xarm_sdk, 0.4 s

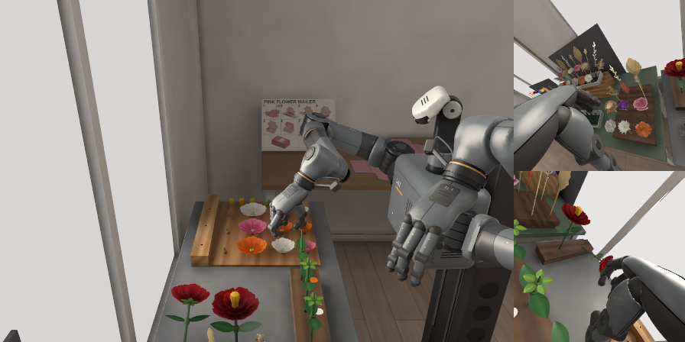R 479 65 255, 0 0 -100, 92 40 0, 26, tips 17 17 107, 27 76 109, 6 44 75, -13 40 66. L 300 478 472, 1 0 -100, -82 -58 -1, 96, tips 17 13 122, 29 -106 123, 6 -107 125, -18 -107 121. Base. Camera 594 1067 910, -3 -91 -42, -100 4 -1
right.set_servo_cartesian([478.7, 64.6, 254.6, -179.9, 0.1, 113.6])
right.set_gripper_position(232)
right.move_thumb(16.8, 17.2, 107.4)
right.move_index(26.7, 76.2, 109.0)
right.move_middle(5.6, 43.6, 74.5)
right.move_ring(-13.1, 40.0, 66.4)
left.set_servo_cartesian([299.8, 478.0, 471.7, -179.7, 0.0, -54.9])
left.set_gripper_position(850)
left.move_thumb(16.9, 12.6, 122.0)
left.move_index(29.1, -106.0, 123.5)
left.move_middle(5.6, -106.9, 124.6)
left.move_ring(-18.0, -107.0, 121.0)
base.move(0.0, 0.0, 0.0)

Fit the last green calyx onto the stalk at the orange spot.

right.set_servo_cartesian([527.6, -25.0, 233.9, -179.8, 0.2, 113.6])
right.set_gripper_position(236)
right.move_thumb(16.9, 16.6, 108.2)
right.move_index(27.0, 76.2, 109.0)
right.move_middle(5.6, 43.6, 74.6)
right.move_ring(-13.3, 39.8, 66.2)
left.set_servo_cartesian([299.5, 478.3, 471.7, -179.6, 0.0, -54.8])
